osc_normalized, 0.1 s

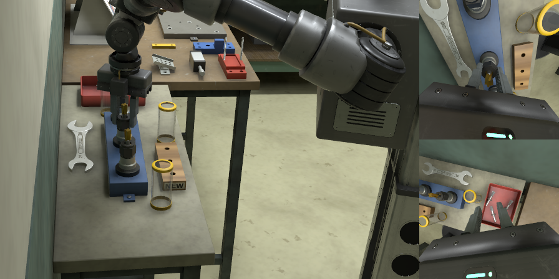R 651 -221 179, 30 30 -90, 71 -71 0, 34. L 551 58 97, 0 0 -100, -100 9 0, 29. Base. Camera 210 1352 786, 10 -87 -48, -99 -15 7

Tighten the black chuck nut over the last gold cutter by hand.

[0.000, 0.000, 0.000, 0.000, 0.000, 0.000, 0.39, 0.000, 0.000, 0.000, 0.000, 0.000, 0.000, 1.00, 0.000, 0.000, 0.000]
